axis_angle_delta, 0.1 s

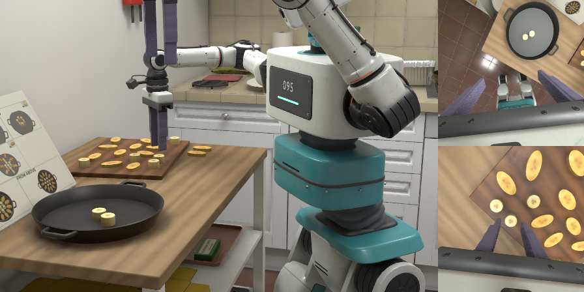R 308 -527 74, 1 0 -100, 11 -99 0, 48. L 440 -19 405, 0 0 -100, 0 -100 0, 128. Base. Camera 804 1228 556, -36 -90 -26, -93 37 -1

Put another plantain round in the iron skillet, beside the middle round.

right position: 0.0 0.0 -1.5; rotation: 0.20 0.68 0.71 0.7
left position: 0.0 0.0 0.0
base: 0.0 0.0 0.0
